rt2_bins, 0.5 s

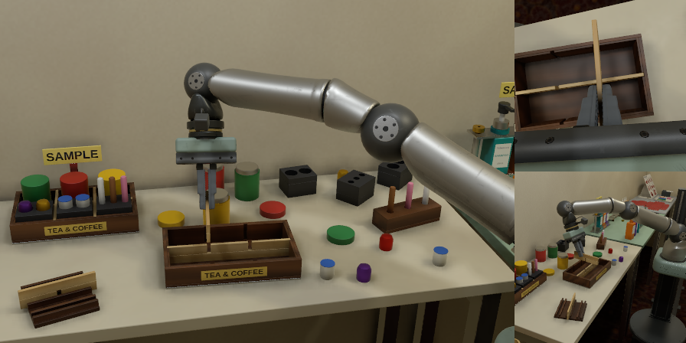R 563 -400 939, 7 45 -89, 99 -14 0, 5. Camera 745 754 1573, -21 -87 -44, -97 23 2

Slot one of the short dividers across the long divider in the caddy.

0 128 129 103 128 129 139 254
